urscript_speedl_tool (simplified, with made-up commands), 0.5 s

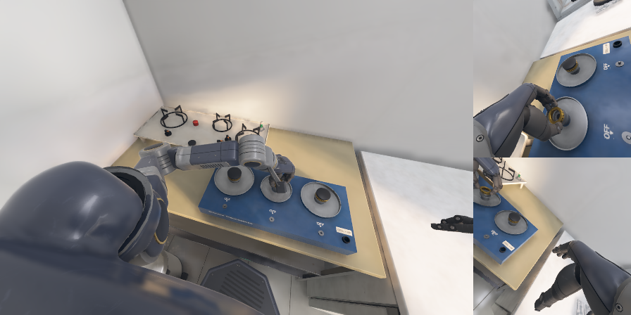R 466 385 54, 0 100 0, 14 0 99, 96, tips 15 -12 123, 21 106 124, 4 106 125, -13 107 122, -28 104 102. L 153 496 300, 3 100 2, -91 3 -41, 30, tips 15 -22 124, 24 -67 125, 5 -67 125, -10 -43 56, -22 -42 50. Base. Head 28 50. Camera 610, 0 77 64, 100 0 0

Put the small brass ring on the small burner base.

right: speedl(in_tool([0.000, 0.000, 0.000, 0.00, 0.00, 0.00]), a=5)
right: rq_move(0)
right: set_thumb([0.000, 0.000, 0.000])
right: set_index([0.000, 0.000, 0.000])
right: set_middle([0.000, 0.000, 0.000])
right: set_ring([0.000, 0.000, 0.000])
right: set_little([0.000, 0.000, 0.000])
left: speedl(in_tool([0.000, 0.000, 0.023, 0.00, 0.00, 0.00]), a=5)
left: rq_move(215)
left: set_thumb([-0.003, 0.001, 0.000])
left: set_index([0.000, 0.000, 0.000])
left: set_middle([0.000, 0.000, 0.000])
left: set_ring([0.000, 0.000, 0.000])
left: set_little([0.000, 0.000, 0.000])
set_base([0.000, 0.000, 0.000])
set_head([0.00, 0.00])
